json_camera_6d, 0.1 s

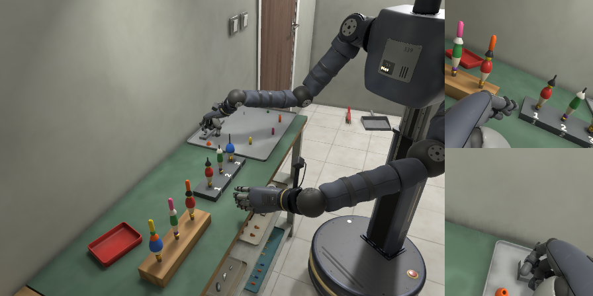R -56 -56 1410, -12 91 40, -75 -35 56, 17, tips 17 24 107, 17 70 108, 6 43 74, -10 40 66, -21 39 59. L 104 128 987, -6 1 100, 100 -6 7, 96, tips 15 12 123, 21 -106 124, 4 -106 125, -12 -107 122, -28 -104 102. Base. Camera 755, -5 -84 -54
{"right": {"position": [-0.056, -0.056, 1.410], "rotation": [-0.649, 0.236, -0.724, -0.751, -0.350, 0.560], "gripper": 0.017, "thumb": [0.017, 0.024, 0.107], "index": [0.017, 0.070, 0.108], "middle": [0.006, 0.043, 0.074], "ring": [-0.010, 0.040, 0.066], "little": [-0.021, 0.039, 0.059]}, "left": {"position": [0.104, 0.128, 0.987], "rotation": [-0.056, -0.998, 0.003, 0.996, -0.056, 0.065], "gripper": 0.096, "thumb": [0.015, 0.012, 0.123], "index": [0.021, -0.106, 0.124], "middle": [0.004, -0.106, 0.125], "ring": [-0.012, -0.107, 0.122], "little": [-0.028, -0.104, 0.102]}, "base": [0.000, 0.000, 0.000]}

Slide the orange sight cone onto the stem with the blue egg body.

{"right": {"position": [-0.057, -0.044, 1.416], "rotation": [-0.649, 0.233, -0.724, -0.750, -0.352, 0.560], "gripper": 0.017, "thumb": [0.017, 0.024, 0.107], "index": [0.017, 0.070, 0.108], "middle": [0.006, 0.043, 0.074], "ring": [-0.010, 0.040, 0.066], "little": [-0.021, 0.039, 0.059]}, "left": {"position": [0.104, 0.128, 0.987], "rotation": [-0.056, -0.998, 0.003, 0.996, -0.056, 0.065], "gripper": 0.096, "thumb": [0.015, 0.012, 0.123], "index": [0.021, -0.106, 0.124], "middle": [0.004, -0.106, 0.125], "ring": [-0.012, -0.107, 0.122], "little": [-0.028, -0.104, 0.102]}, "base": [0.000, 0.000, 0.000]}
